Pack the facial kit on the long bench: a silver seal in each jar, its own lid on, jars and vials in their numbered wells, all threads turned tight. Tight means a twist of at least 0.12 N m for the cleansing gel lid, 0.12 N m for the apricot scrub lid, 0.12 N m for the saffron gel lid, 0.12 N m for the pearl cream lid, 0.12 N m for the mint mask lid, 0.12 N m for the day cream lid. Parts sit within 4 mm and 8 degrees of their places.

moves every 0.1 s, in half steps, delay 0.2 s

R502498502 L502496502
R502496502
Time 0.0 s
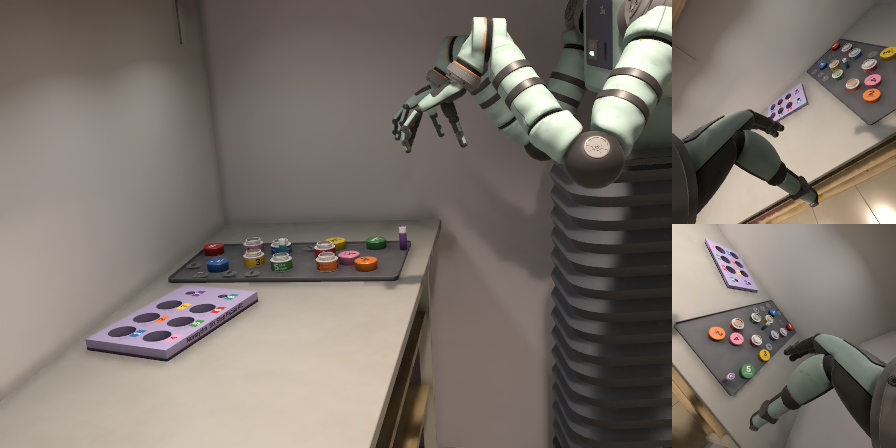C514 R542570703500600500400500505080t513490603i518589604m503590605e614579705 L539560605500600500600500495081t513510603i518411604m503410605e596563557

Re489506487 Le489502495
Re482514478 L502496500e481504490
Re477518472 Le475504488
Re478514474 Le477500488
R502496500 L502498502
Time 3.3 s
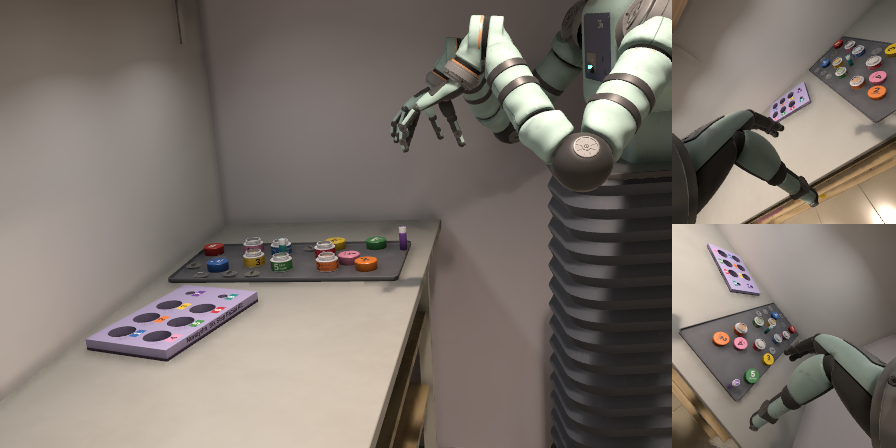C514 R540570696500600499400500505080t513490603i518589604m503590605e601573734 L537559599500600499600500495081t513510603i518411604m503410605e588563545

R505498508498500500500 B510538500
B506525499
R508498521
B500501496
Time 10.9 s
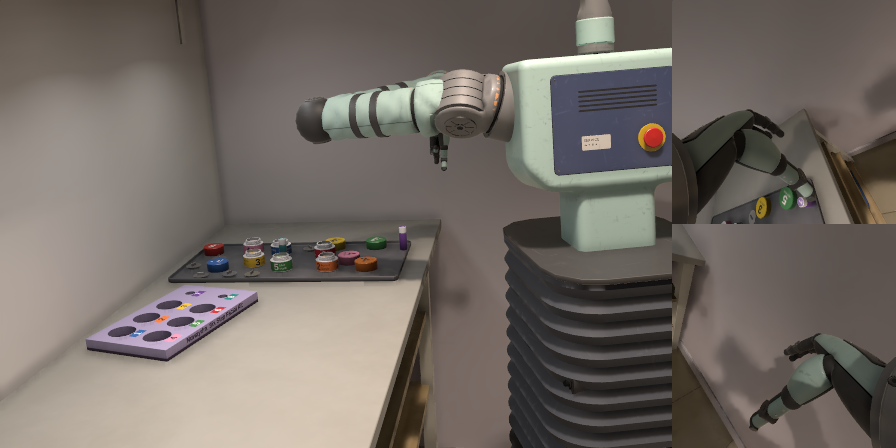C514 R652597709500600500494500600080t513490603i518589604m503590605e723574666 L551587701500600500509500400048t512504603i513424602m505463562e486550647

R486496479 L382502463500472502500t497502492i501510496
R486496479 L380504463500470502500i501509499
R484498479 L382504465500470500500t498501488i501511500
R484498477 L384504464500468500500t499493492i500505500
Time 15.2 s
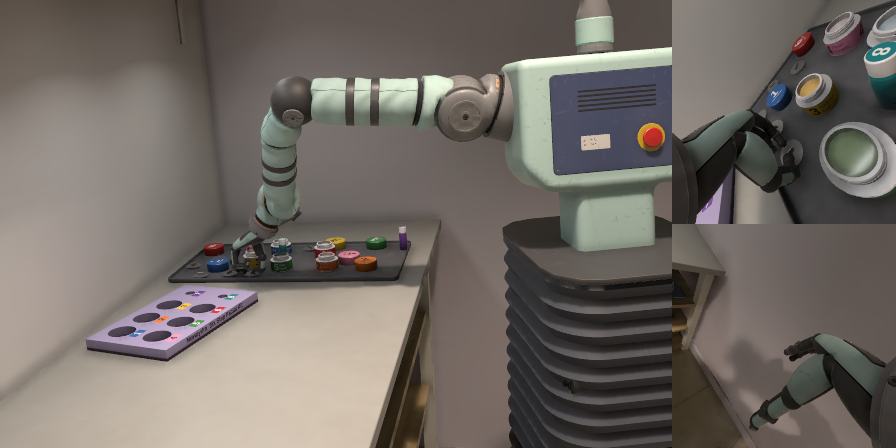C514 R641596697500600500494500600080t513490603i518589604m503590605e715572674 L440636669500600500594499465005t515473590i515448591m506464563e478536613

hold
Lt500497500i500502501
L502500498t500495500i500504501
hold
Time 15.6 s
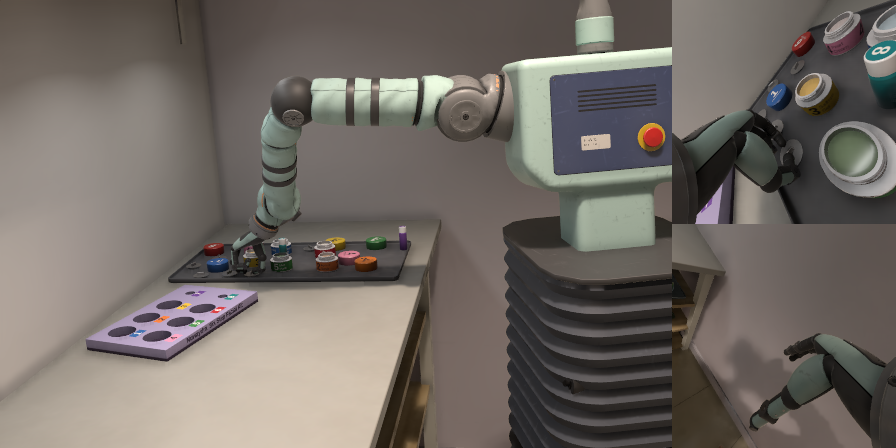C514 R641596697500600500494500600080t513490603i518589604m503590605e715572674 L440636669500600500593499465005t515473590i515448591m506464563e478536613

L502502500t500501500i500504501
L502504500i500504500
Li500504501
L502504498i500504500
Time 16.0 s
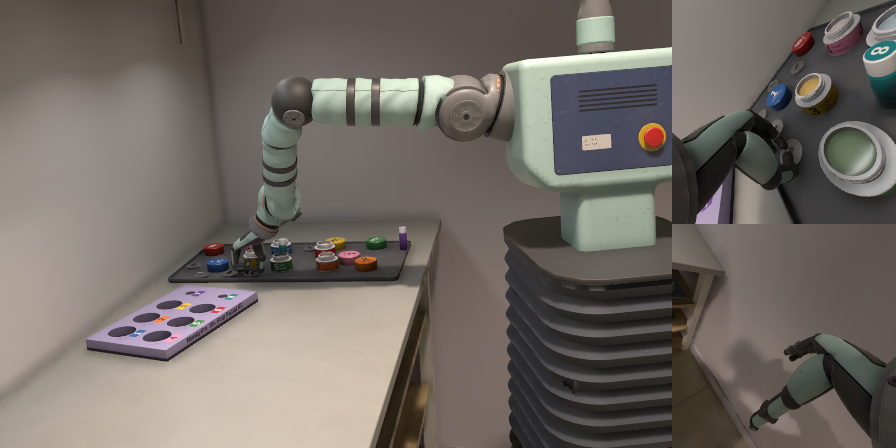C514 R642596697500600500494500600080t513490603i518589604m503590605e715572674 L440636669500600500594500465000t514471590i515453591m506464563e478536613

L502504498i500500501
Lt500497499i500500499m500500499
L502502498t501495499i501502499m500500497
L502494498
L502484498i500502500m500500497
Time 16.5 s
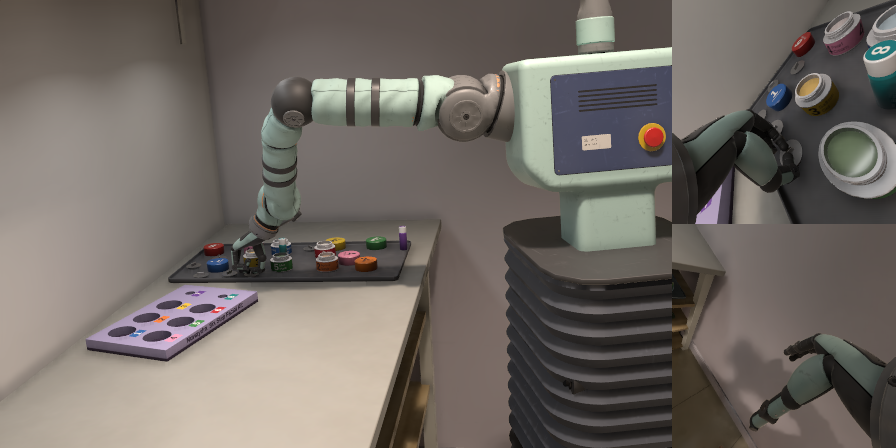C514 R642596697500600500494500600080t513490603i518589604m503590605e715572674 L440636669500600500594500465000t514472590i516455590m506464562e478537613

L512460499500504500500t500496499i500503499m500500497
L526438500500506502500
L556438501500508500500m500500497
L583448502500512500500
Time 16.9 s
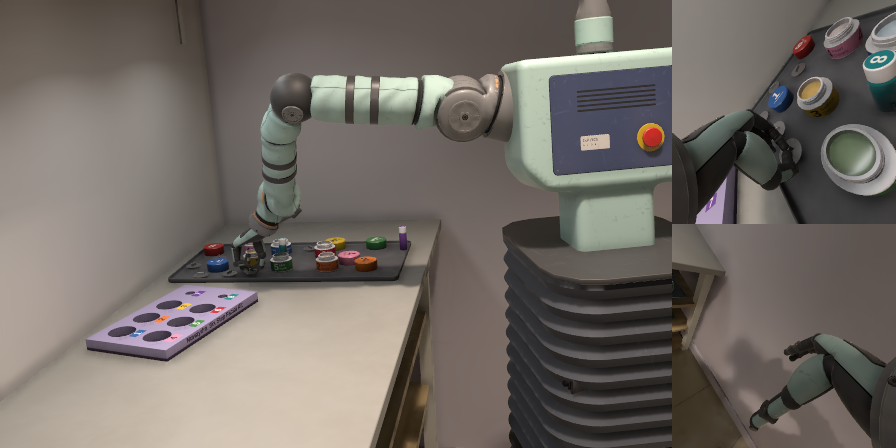C514 R641596697500600500494500600080t513490603i518589604m503590605e715572674 L441632669500600500593499463000t515469590i516457590m506464559e478533613

L601464503500514500500i501504498m500500497
L609480504500516498500
L609490504500516498500
L601494503500514498500m500499498
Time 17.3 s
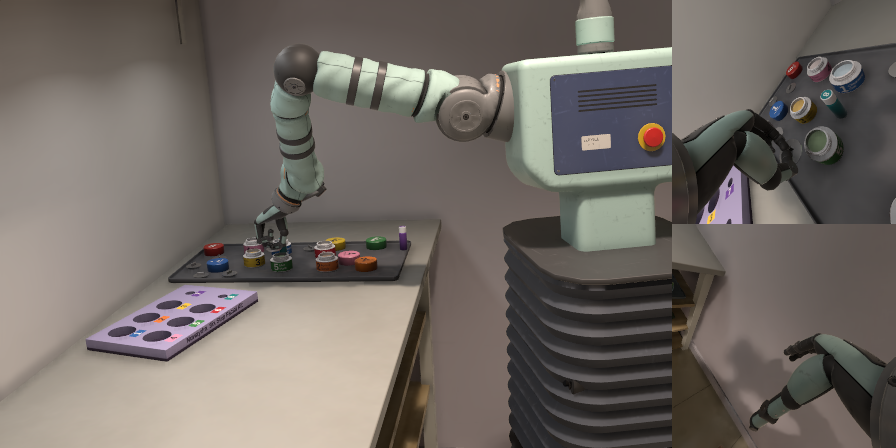C514 R642596697500600500494500600080t513490603i518589604m503590605e715572674 L457622669499600500590501456000t515469590i516457591m506464555e481521611

L583496502500510498500
L560498503500506500500
L534498501
L516498499
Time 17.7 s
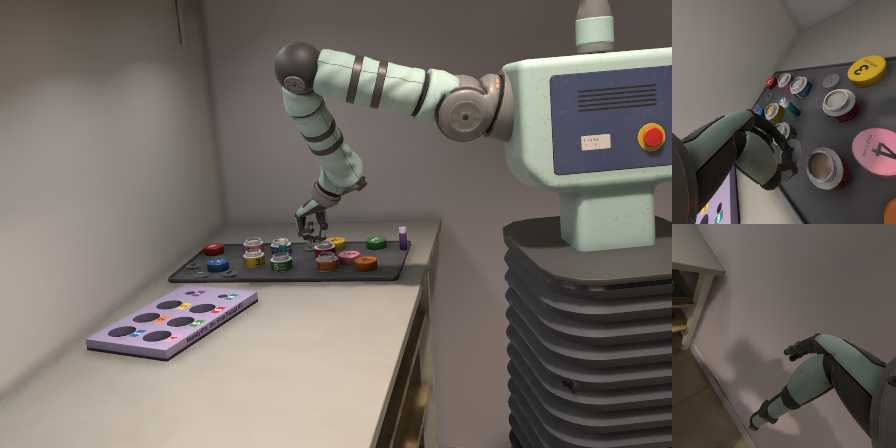C514 R641596697500600500494500600080t513490603i518589604m503590605e715572674 L478620670500600500585500447000t514469590i517457591m506463553e481521611

hold
hold
L502496498
hold
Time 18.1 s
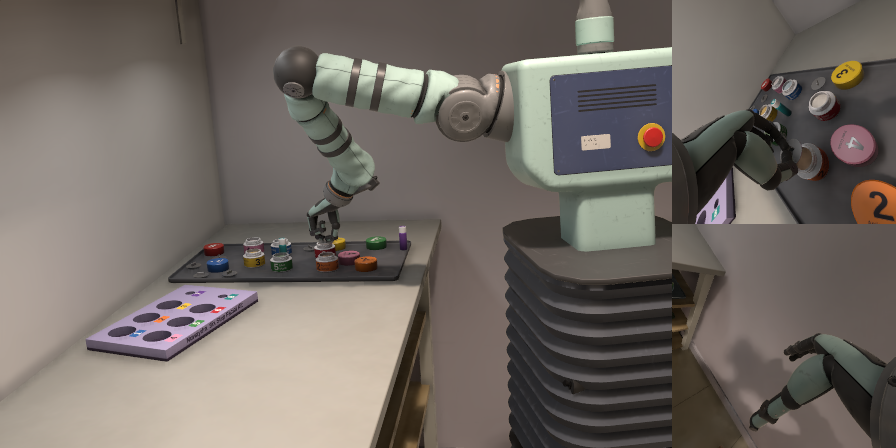C514 R641596697500600500494500600080t513490603i518589604m503590605e715572674 L483621671500600499584500446000t514469590i517457591m506463553e480523612

hold
L498502498
L496508498
L498518496
L500526496
L500526496
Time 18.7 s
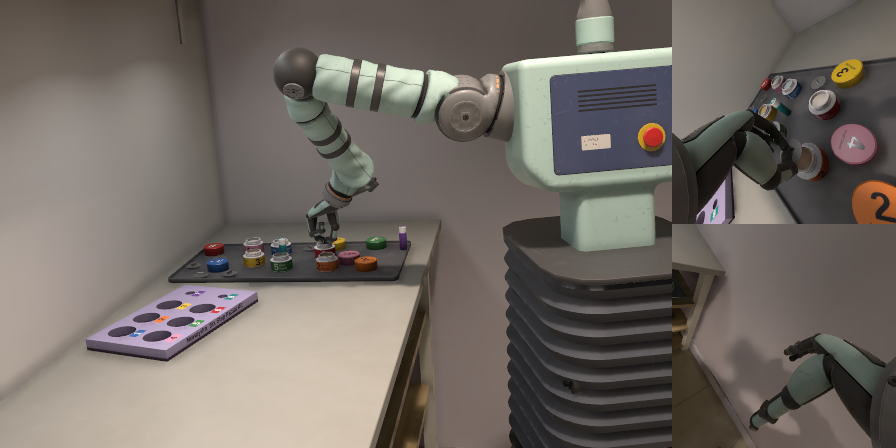C514 R642596697500600500494500600080t513490603i518589604m503590605e715572674 L483622671500600499584500446000t514469590i517457591m506463553e480524612

L502520498
L502512498
L502504498
L502500498
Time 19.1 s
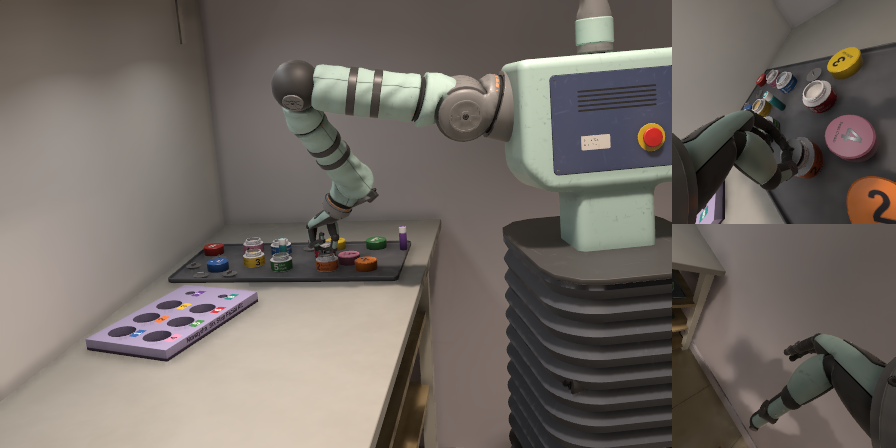C514 R641596697500600500494500600080t513490603i518589604m503590605e715572674 L482628670500600499584500446000t514469590i517457591m506463553e479529612

hold
hold
L500498498
hold
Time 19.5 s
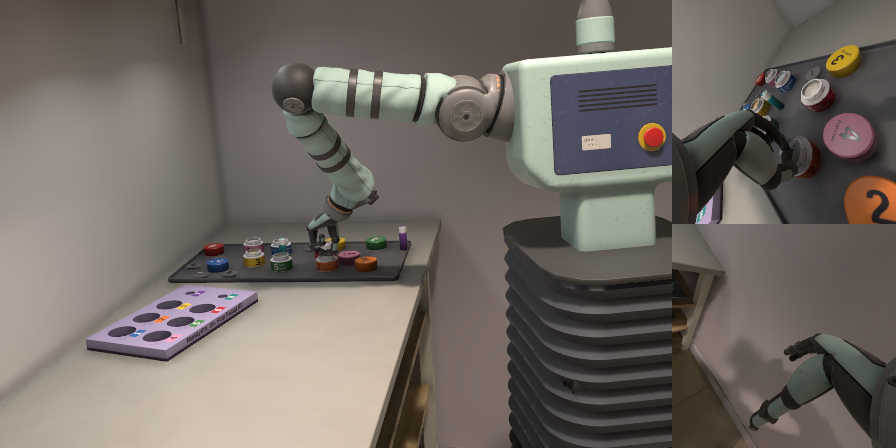C514 R642596697500600500494500600080t513490603i518589604m503590605e715572674 L482628670499600500584500446000t515469590i517457590m506463553e478530612

hold
L502498498
Lt501498499i500502499
Lt500499500i500501500
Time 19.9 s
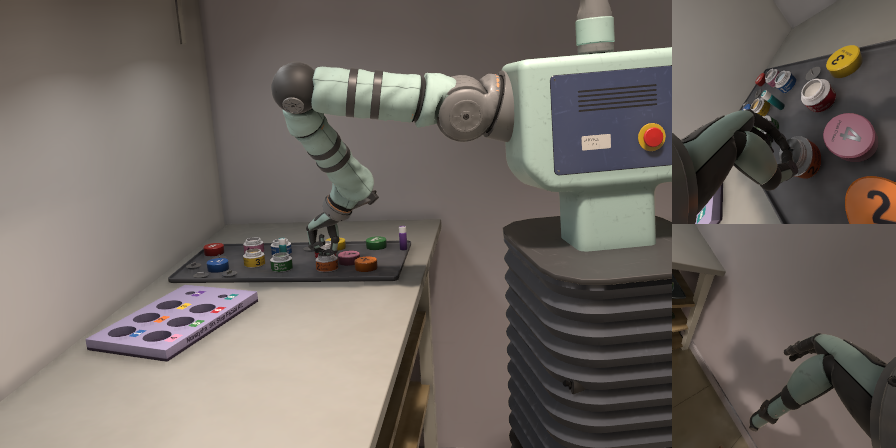C514 R642596697500600500494500600080t513490603i518589604m503590605e715572674 L482628670500600500584500446000t515469590i517457590m506463553e479530612

Lt500501500i500499500
Lt500502500i500498500
Lt500503500i500497500
L502498500t500503500i500496500
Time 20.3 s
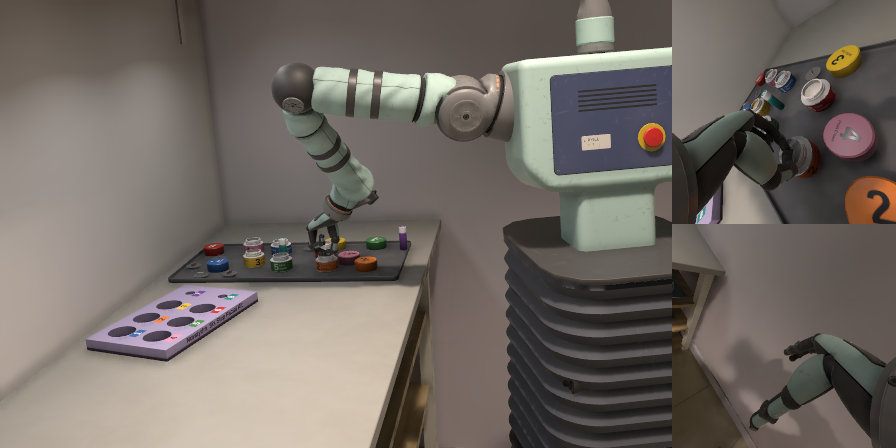C514 R642596697500600500494500600080t513490603i518589604m503590605e715572674 L482628670500600500584500446000t515469590i517457591m506463553e478530612

Lt500505501i500495501
Lt500505501i500495501
L502498498t500505500i500495501
Lt500504500
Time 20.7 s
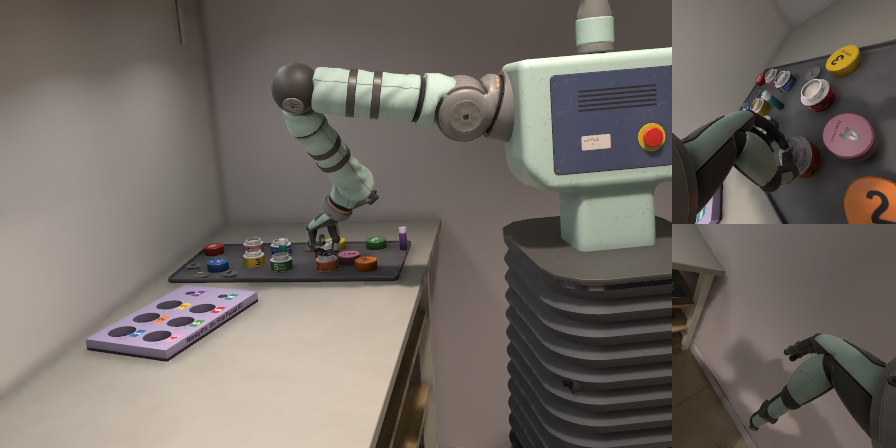C514 R641596697500600500494500600080t513490603i518589604m503590605e715572674 L482628670500600499584500446001t514472589i517454590m506463553e478530612

hold
Lt500499502i497496502m500501510
L502496498t500499501i498500501m500501509
Lt500497500i499503500m500500505
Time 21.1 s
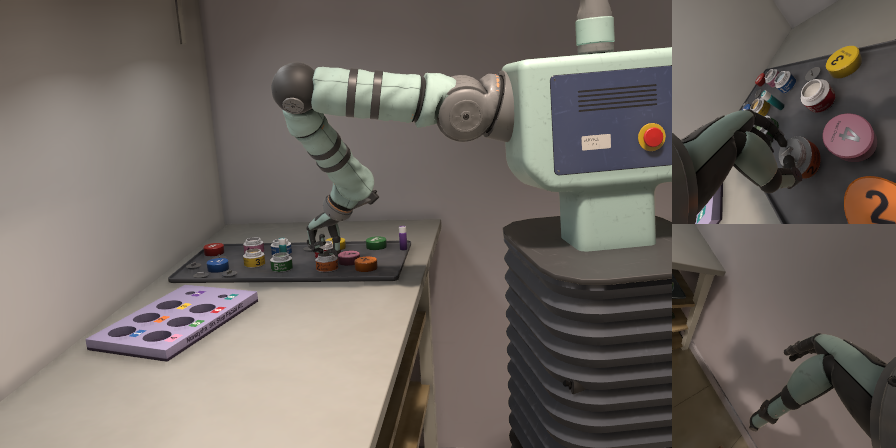C514 R642596697500600500494500600080t513490603i518589604m503590605e715572674 L482628670500600500584500446008t514476589i517450590m506463553e478530612

L500494498t500497499m500500498
L500490498t501496499
L502486498t500500501i499496501m499500502
L502482498m500500502
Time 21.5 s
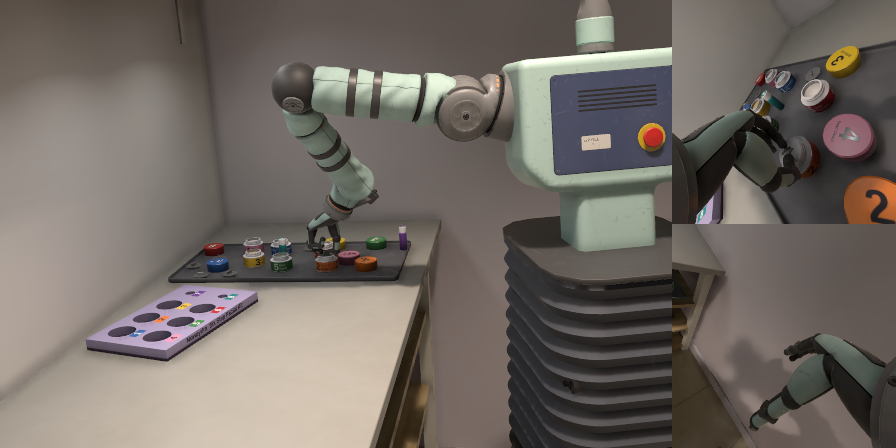C514 R641596697500600500494500600080t513490603i518589604m503590605e715572674 L482628670500600499584500446004t514474590i515451590m506464560e479530612

L493478495m500500502
L472476482m500500502
L447478469
L424486457
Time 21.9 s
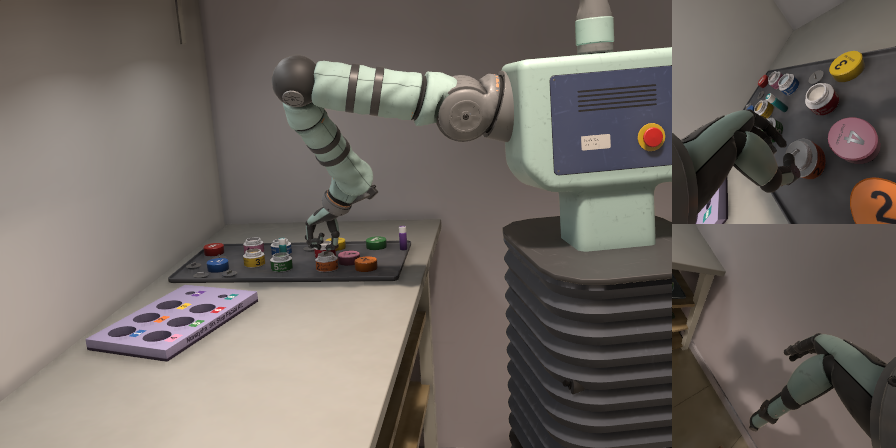C514 R641596697500600500494500600080t513490603i518589604m503590605e715572674 L482625670500600500584500446005t514473591i515448591m506464560e479526612

L411494450
L413498450
L424500457500500500500
L443502467
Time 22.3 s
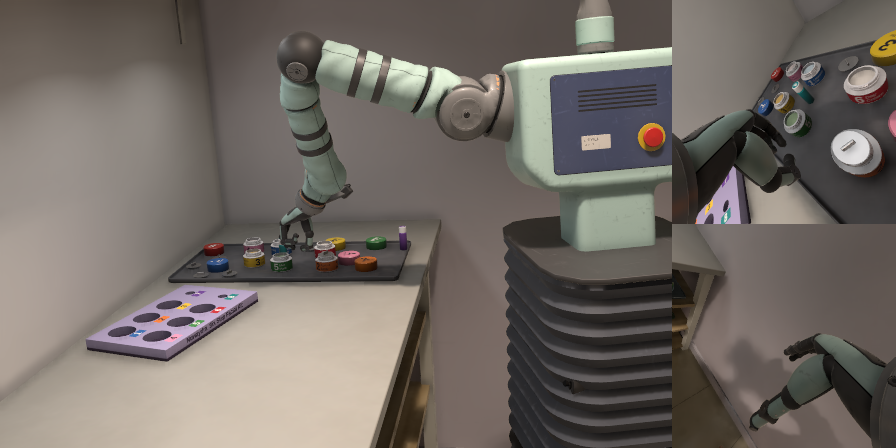C514 R642596697500600500494500600080t513490603i518589604m503590605e715572674 L466622662500600500584500446006t514474591i515447591m505464562e483516609

L464504477
L483502488
L495500494
hold
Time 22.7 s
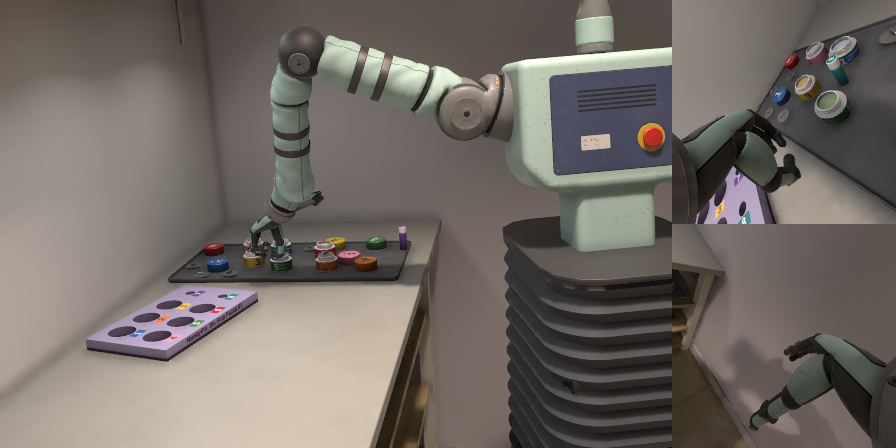C514 R641596697500600500494500600080t513490603i518589604m503590605e715572674 L452624654500600500584499446006t514474591i515447591m505464562e483515609

hold
hold
B505505500
B514516500
B524527500
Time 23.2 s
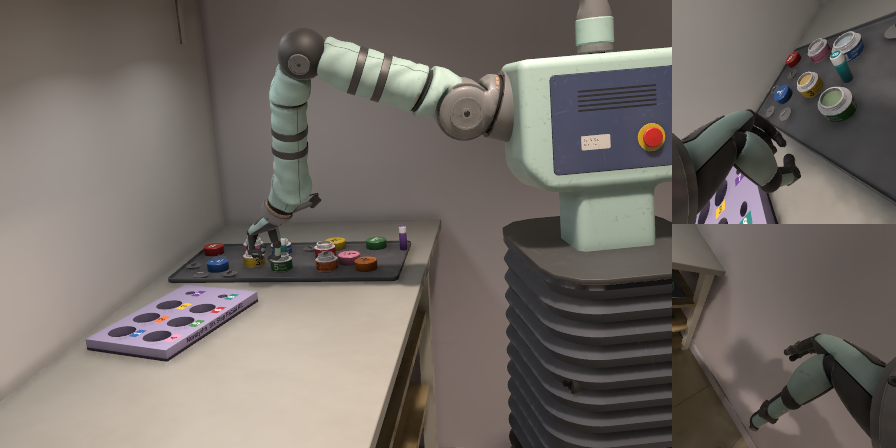C514 R641596697500600500494500600080t513490603i518589604m503590605e715572674 L451624654500600499584500446006t514474591i515447591m505464562e483515609

B531535500
B534537500
B531534501
B524527501
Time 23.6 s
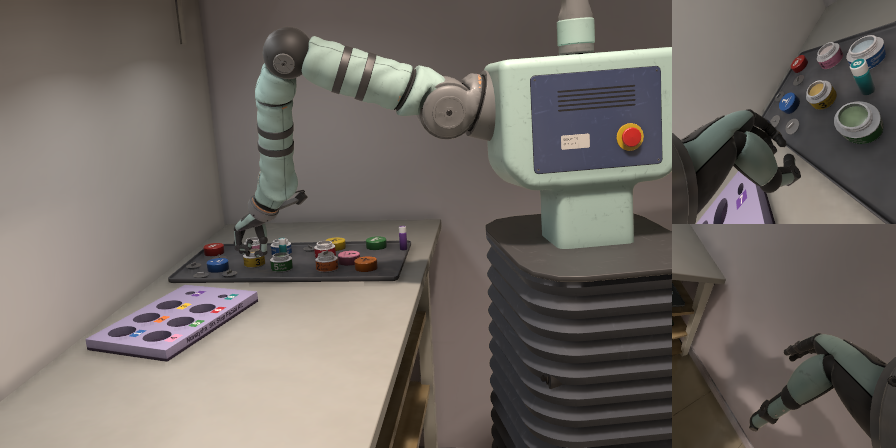C514 R631596705500600500494500600080t513490603i518589604m503590605e704572683 L441623662500600500584500446006t514474591i515447591m505464562e472515618

B513515500
L513486489
hold
hold
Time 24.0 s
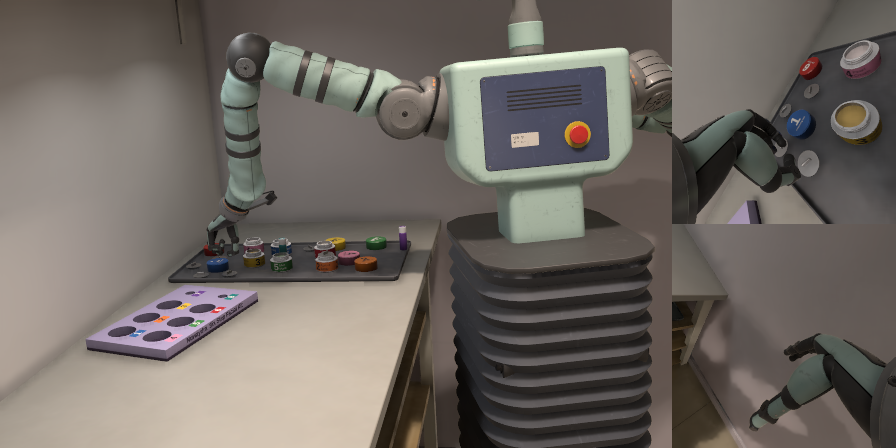C514 R616597717501600499494501600080t513490603i518589604m503590605e692572692 L427625673501600499584499446006t514474591i515447591m505464562e460514627

hold
hold
hold
hold
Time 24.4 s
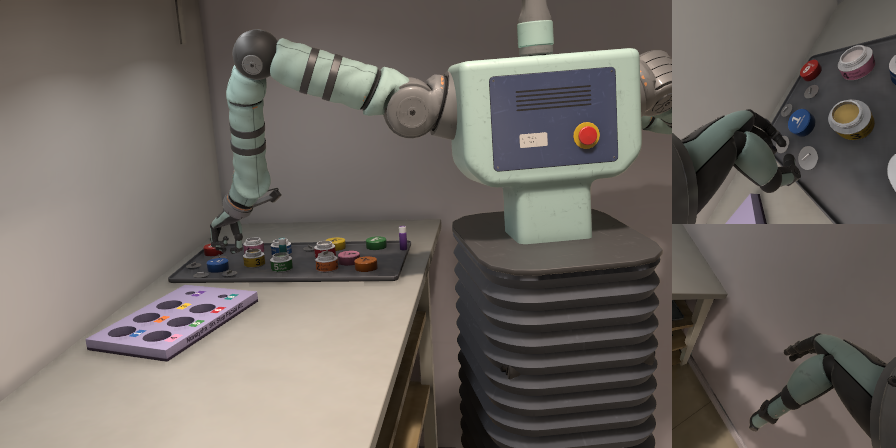C514 R619596715500600500494500600080t513490603i518589604m503590605e692572692 L429623672500600500584500446006t514474591i515447591m505464562e460515627

hold
R506496495500500502500
hold
L500502500
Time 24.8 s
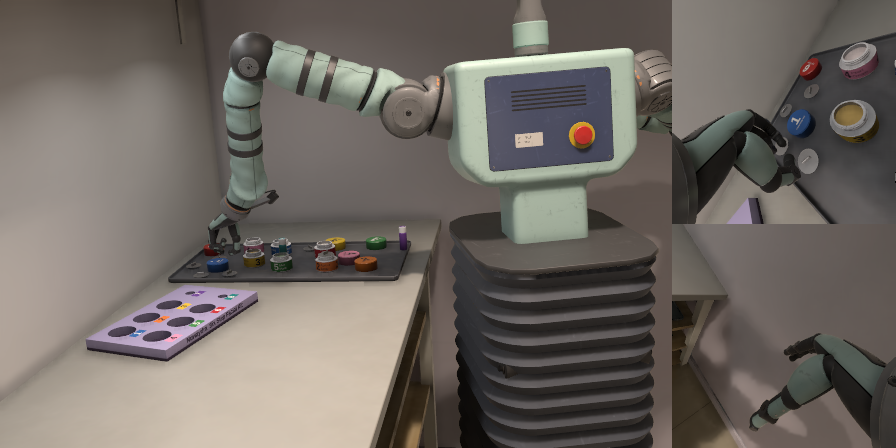C514 R618596716500600500494500600080t513490603i518589604m503590605e692572693 L428624672500600499584500446006t514474591i515447591m505464562e460515627

L496508498
L496518498502500500500
L500532498
L502536498
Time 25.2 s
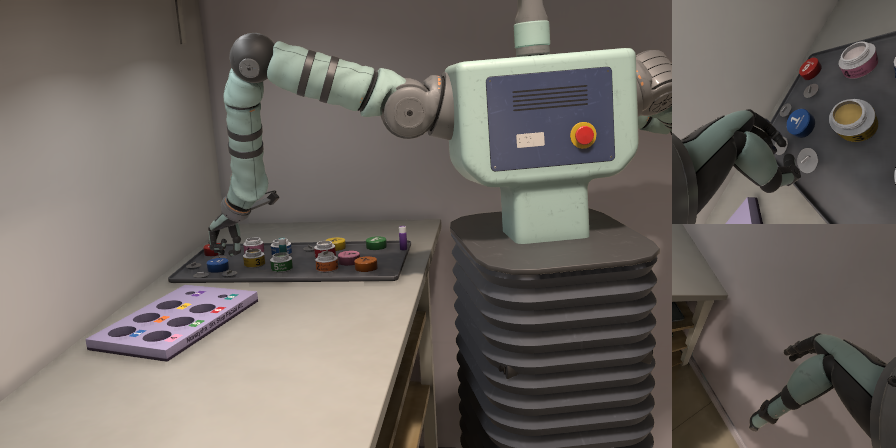C514 R618596716499600500494500600080t513490603i518589604m503590605e692572692 L428625672500600499584500446006t514474591i515447591m505464562e459516627

L502532498
L502522498
L502510498
L502502498
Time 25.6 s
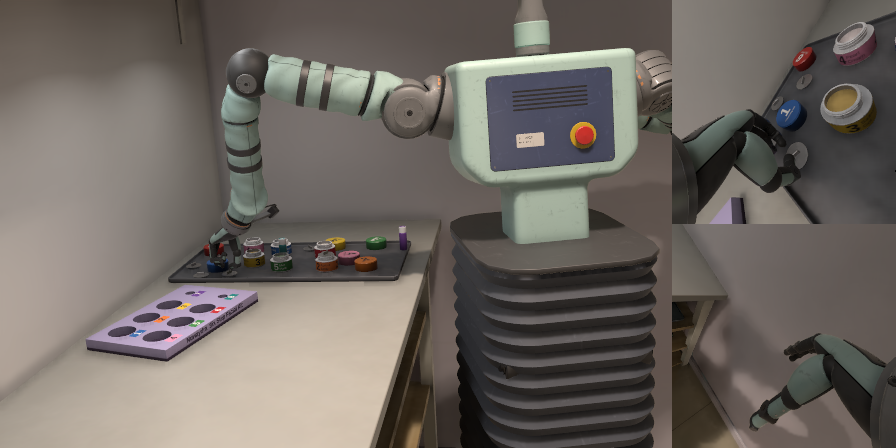C514 R618596715499600500494500600080t513490603i518589604m503590605e692572692 L427633672500600500584500446006t514474591i515447591m505464562e457524627

hold
hold
R502498498 L502498500t500497500i500503500
L502500500t500494500i500505500
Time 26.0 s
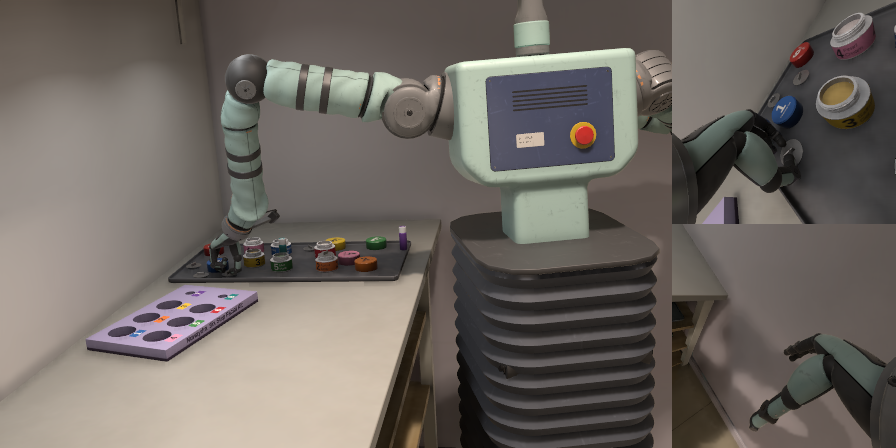C514 R618596715499600500494500600080t513490603i518589604m503590605e692572692 L427635672500600500584500446006t514474591i515447591m505464562e456525628

L502500498
L502500498i500505500
L500502498t500503500i500505501
hold
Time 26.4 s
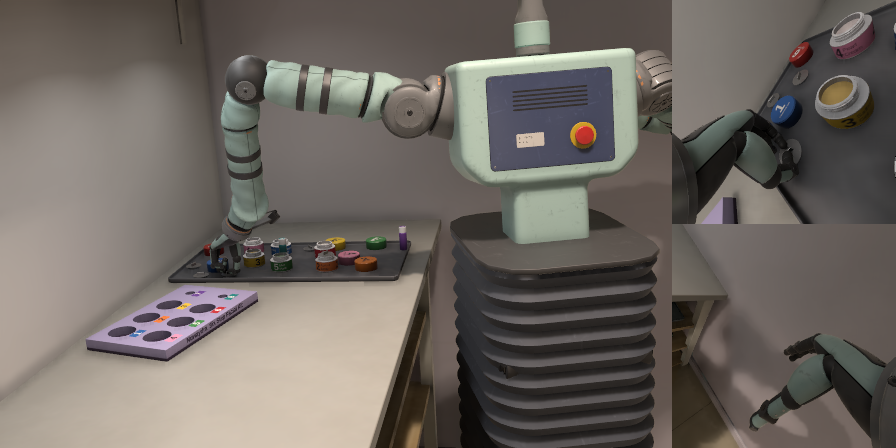C514 R618596715499600500494500600080t513490603i518589604m503590605e692572692 L428636672500600500584500446000t514469591i515452591m505464562e456526628

Lt500500499i500500499
L502502498t500496499i500501499m500499499
Lt501495498i501501498m500500497
L502498498i500502499
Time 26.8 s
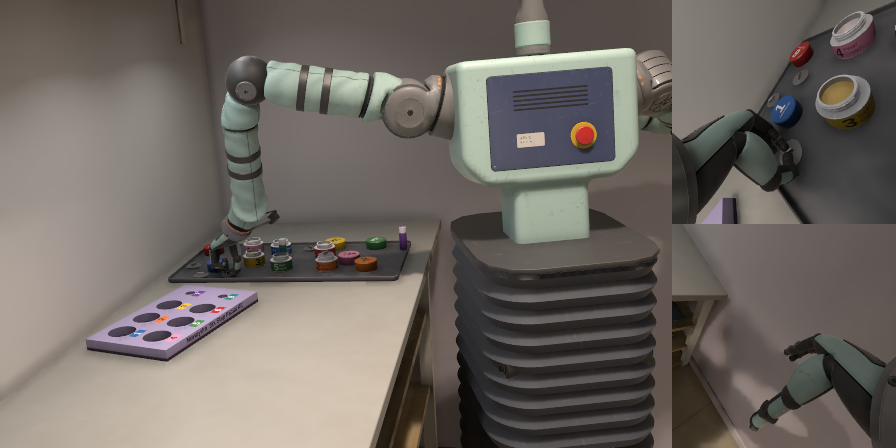C514 R618596715499600500494500600080t513490603i518589604m503590605e692572692 L427636672500600500584500446000t514471590i516455591m505464562e456526628

L502492498t501496499m500500497
L502478500i500502500m500500497
L510454501500504500500
L526434502500508500500i501504499m500500497
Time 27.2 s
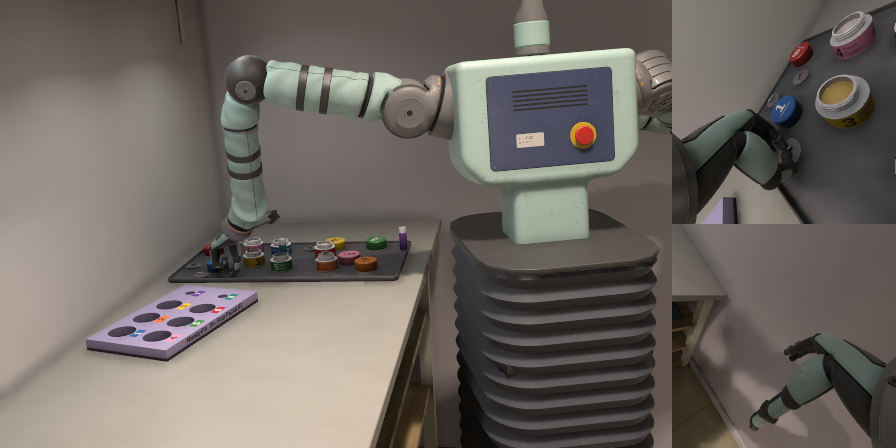C514 R618596716499600500494500600080t513490603i518589604m503590605e692572692 L427635672500600500584500446000t515468589i516456590m505464559e456526628

L557432505500512500500t500497499
L583444510500514500500m500500497
L598462513500514500500t500496499
L600480513500514500500
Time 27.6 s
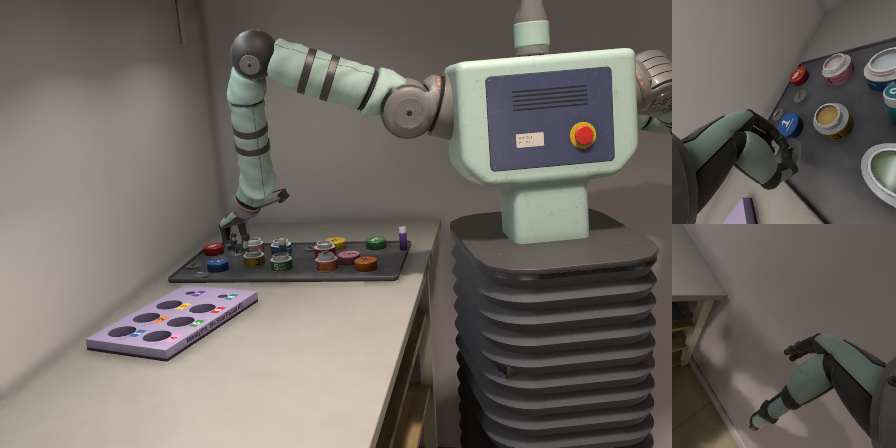C514 R618596715499600500494500600080t513490603i518589604m503590605e692572692 L436622674500600500580500440000t515468590i516456591m505464555e460514627

L581494513500512498500m500499499
L557504509500508498500
L532506503i500505497m500499499
L512504499500502500500
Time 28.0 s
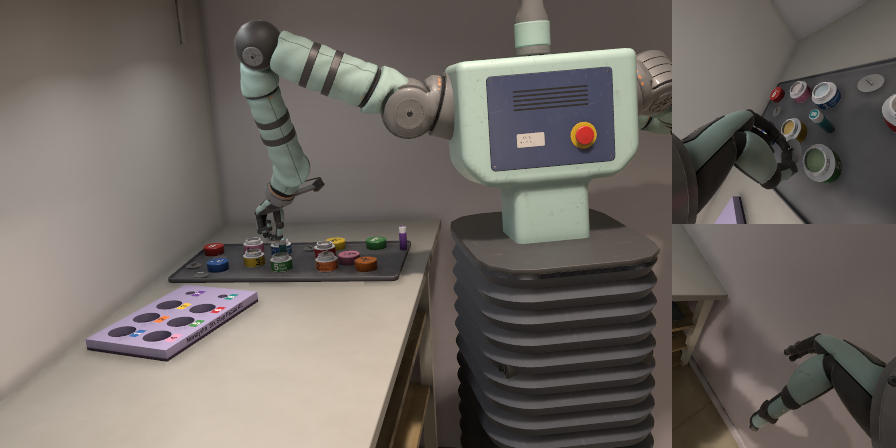C514 R618596716499600500494500600080t513490603i518589604m503590605e692572692 L455619677500600500574500433000t514468590i517456591m505463553e462510627

hold
hold
hold
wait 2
L500498496
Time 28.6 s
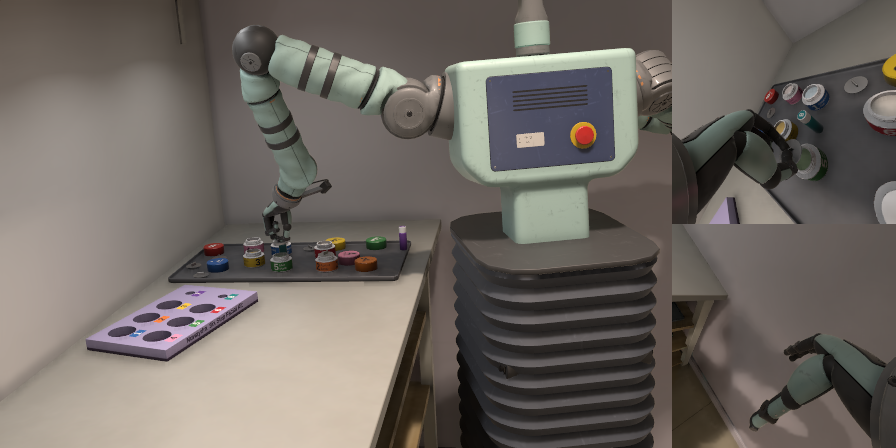C514 R618596715499600500494500600080t513490603i518589604m503590605e692572692 L458621677500600500573500432000t514468590i516456591m505462553e461512627

hold
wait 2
L500500498
L496506498
L496518498
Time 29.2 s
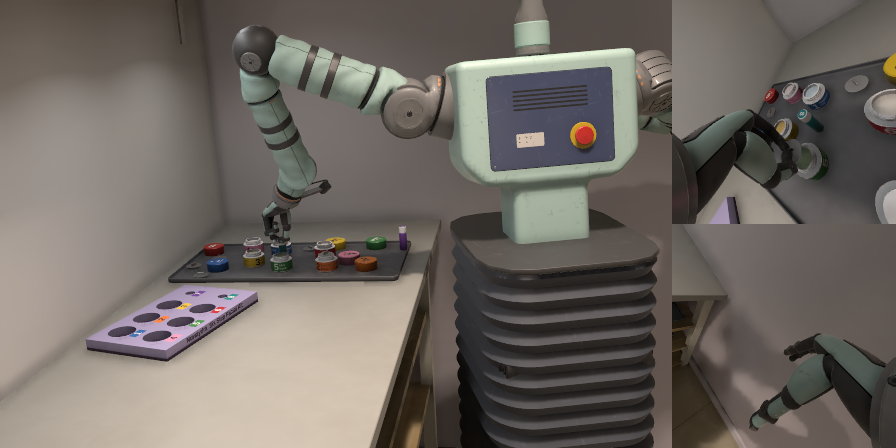C514 R618596715499600500494500600080t513490603i518589604m503590605e692572692 L457621677500600500573500432000t514468590i516456591m505462553e461512627

L498526498
L500524498
L502520498
L502512498
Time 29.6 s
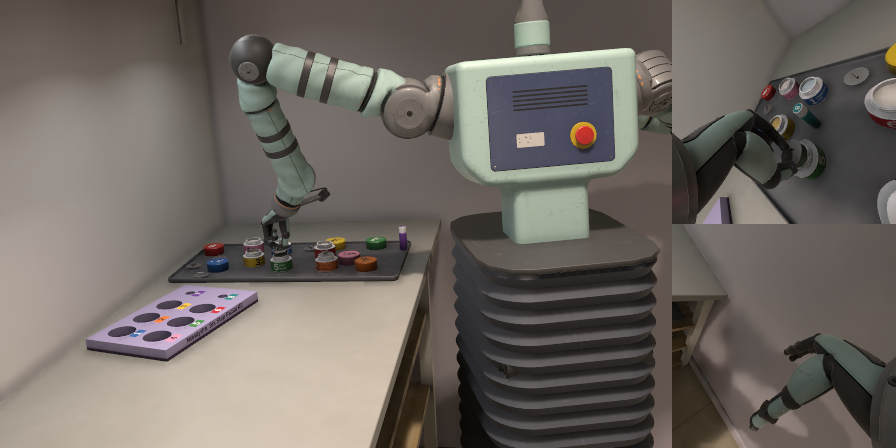C514 R618596715499600500494500600080t513490603i518589604m503590605e692572692 L456626677500600500573500432000t514468590i516456591m505462553e459517627

L502506498
hold
R500498500500500498500
hold
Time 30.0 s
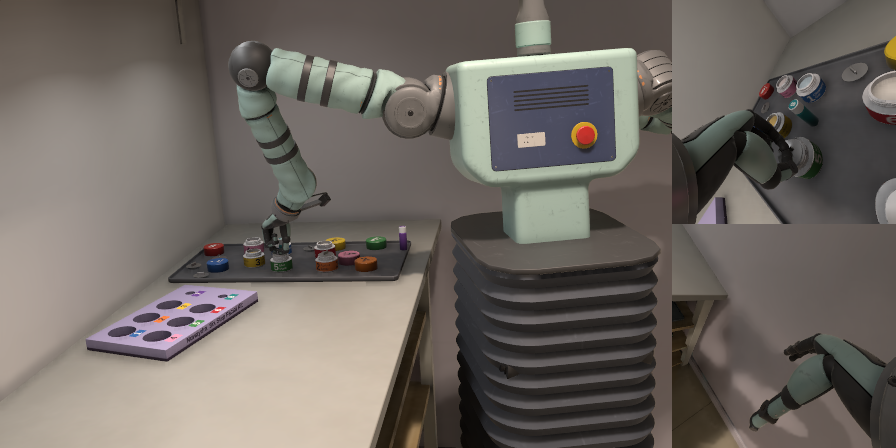C514 R618596715499600500494500600080t513490603i518589604m503590605e692572692 L456628677499600500573501432000t514468590i516456591m505462553e458520628

hold
L502502498
L502498498
L502488498
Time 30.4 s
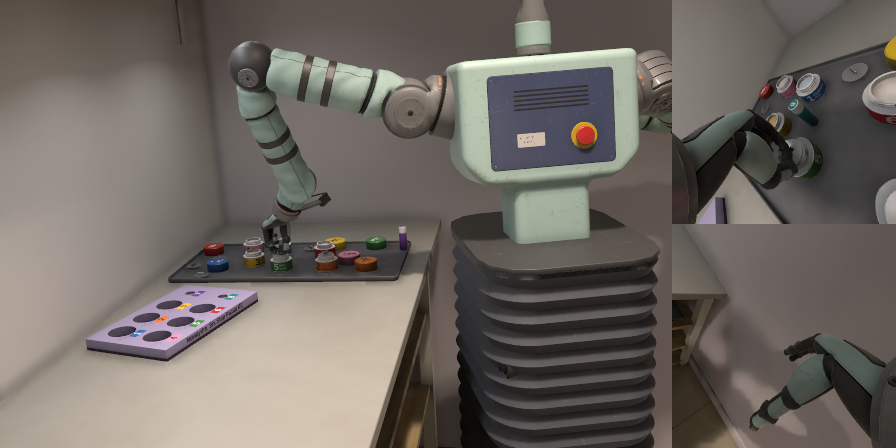C514 R618596715500600499494501600080t513490603i518589604m503590605e692572693 L456628677499600500573501432000t514468590i516456591m505462553e458520628

L502478498
L502474498
L502478498
L502486498
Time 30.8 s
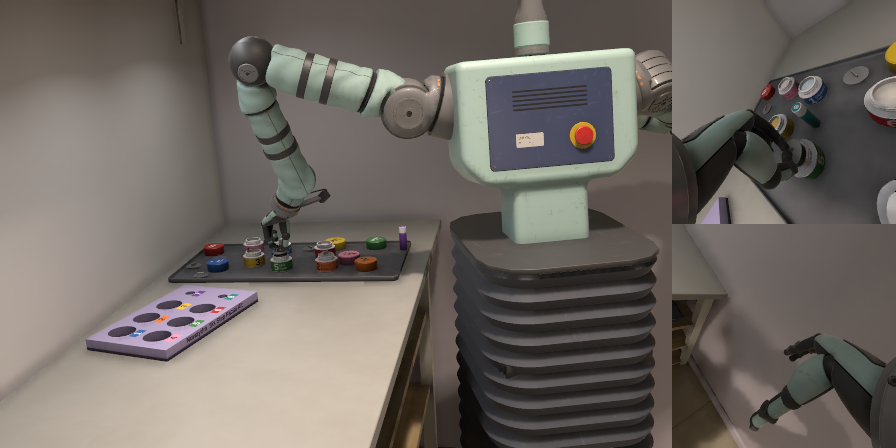C514 R618596716500600499494501600080t513490603i518589604m503590605e692572693 L456625677500600500573500432000t514468591i516456591m505462553e459517628

L502490498
hold
hold
hold
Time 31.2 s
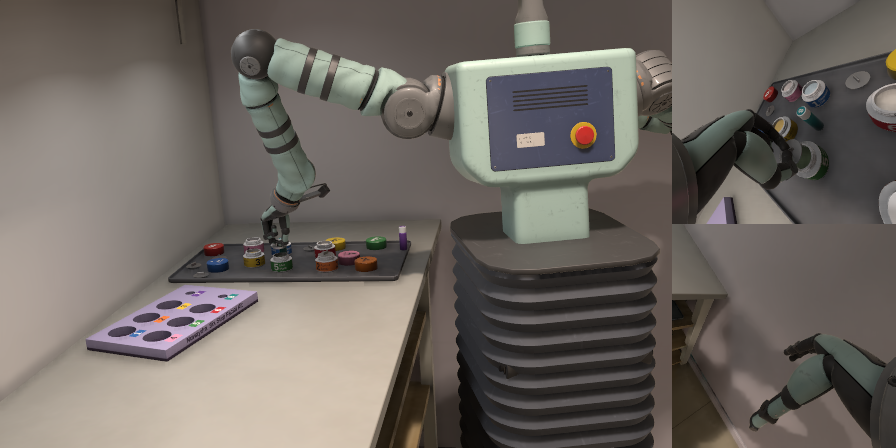C514 R618596716500600499494501600080t513490603i518589604m503590605e692572693 L456623677500600500573500432000t514468591i516456591m505462553e460514627

L502500498
L502504500
L500512500
L500518498
L502518498
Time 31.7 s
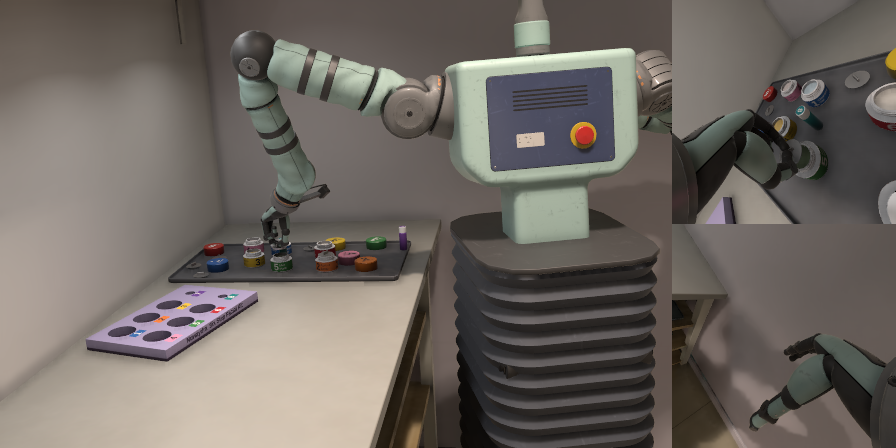C514 R618596716500600499494501600080t513490603i518589604m503590605e692572693 L457623677500600500573500432000t514468591i516456591m505462553e460515627

L502514498
L502508498
L502506498
R500498498
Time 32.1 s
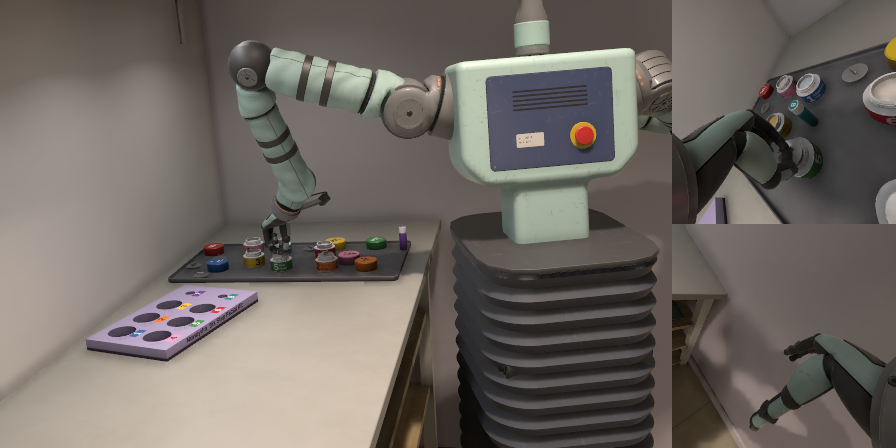C514 R618596716500600499494501600080t513490603i518589604m503590605e692572693 L456628677500600500573500432000t514468591i516457591m505462553e458519628

hold
hold
hold
L500502498
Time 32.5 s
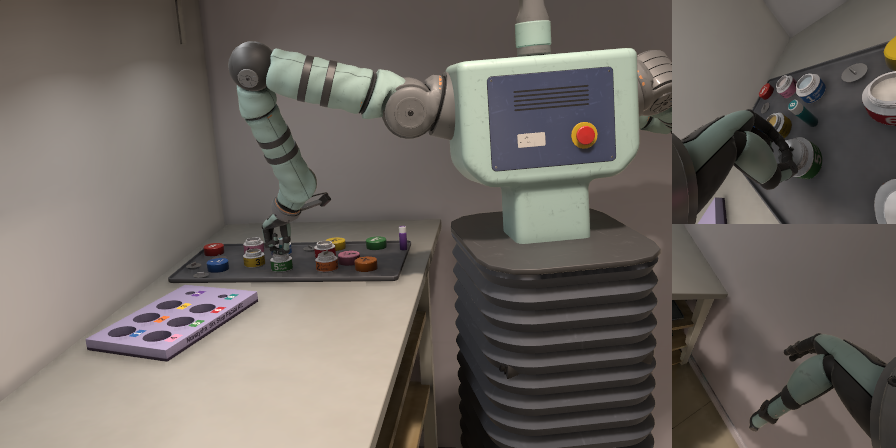C514 R618596715500600499494501600080t513490603i518589604m503590605e692572693 L456628677499600500573501432000t514468590i516457591m505462553e458520628

L500498498
L502488498
R500496498 L502476498
L502474498
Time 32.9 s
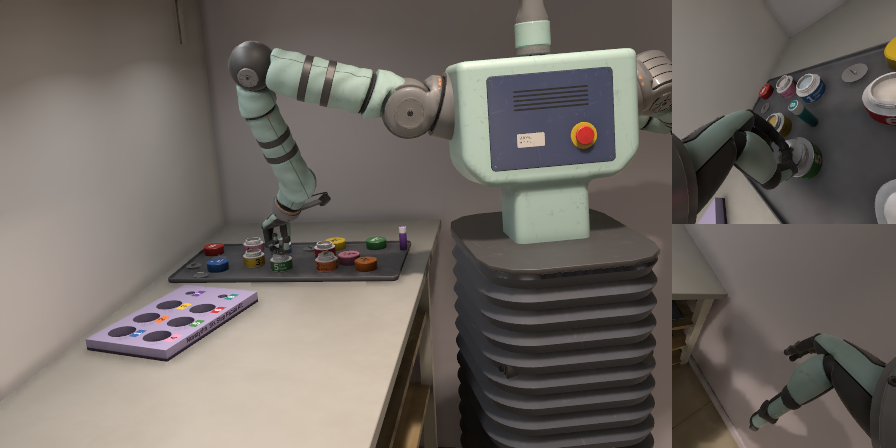C514 R618597716500600499494501600080t513490603i518589604m503590605e692572693 L456627677500600500573500432000t514468590i516456591m505462553e458520628

L502478496
L502486498
L502492498
hold
